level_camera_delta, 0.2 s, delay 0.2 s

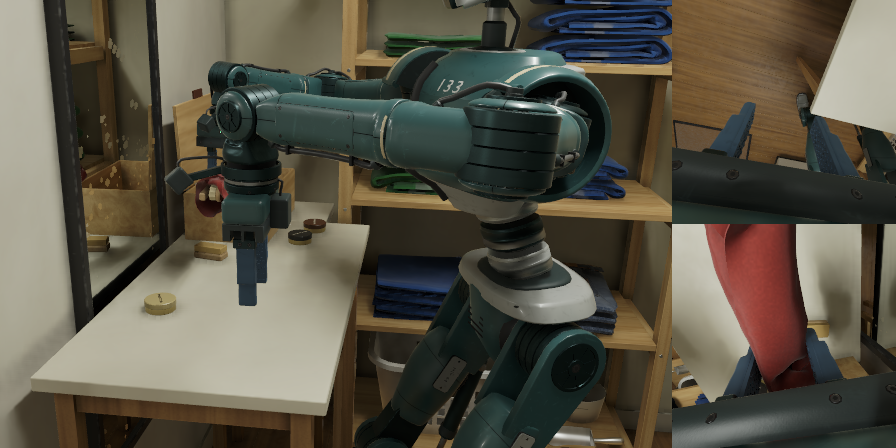R -218 346 1375, -5 100 1, -99 -5 11, 42. L -94 325 787, 0 100 1, 8 -1 100, 60. Base. Camera 542, 1 30 95, 100 -2 0

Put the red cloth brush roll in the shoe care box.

R497500552500500499491 L501499500500500500500 B500500500
